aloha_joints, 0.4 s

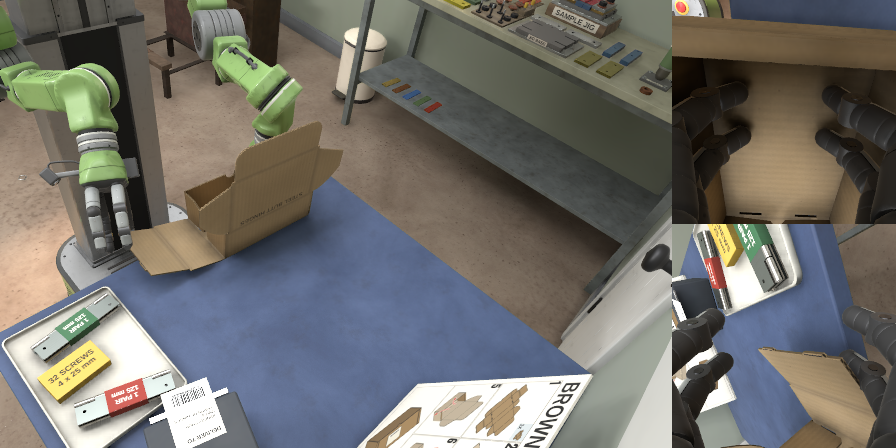R joints -8 -33 28 119 0 -84 -123, 475 -240 65, 70 -29 -66, -59 29 -75, 82, tips 18 -49 147, 18 49 146, -18 50 146, -18 -49 147. L joints -19 -4 62 47 49 -133 -112, 508 51 18, -1 0 -100, 100 0 -1, 51, tips 18 34 146, 18 -33 147, -18 -33 147, -18 33 146. Torso joints 716. Base. Camera 1033 -434 700, -41 58 -71, 71 69 16
[-0.327, -0.071, 1.083, 0.819, 0.860, -2.324, -1.959, 0.40, 0.018, 0.034, 0.146, 0.018, -0.033, 0.147, -0.018, -0.033, 0.147, -0.018, 0.033, 0.146, -0.142, -0.575, 0.484, 2.078, -0.001, -1.468, -2.152, 0.65, 0.018, -0.049, 0.147, 0.018, 0.049, 0.146, -0.018, 0.050, 0.146, -0.018, -0.049, 0.147, 0.716, 0.000, 0.000, 0.000]

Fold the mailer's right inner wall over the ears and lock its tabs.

[-0.328, -0.071, 1.064, 0.821, 0.846, -2.307, -1.968, 0.45, 0.018, 0.035, 0.147, 0.018, -0.038, 0.147, -0.018, -0.036, 0.147, -0.018, 0.043, 0.148, -0.080, -0.516, 0.725, 2.030, 0.387, -1.908, -1.905, 0.77, 0.018, -0.055, 0.147, 0.018, 0.055, 0.147, -0.018, 0.057, 0.147, -0.018, -0.056, 0.147, 0.715, 0.000, 0.000, 0.000]
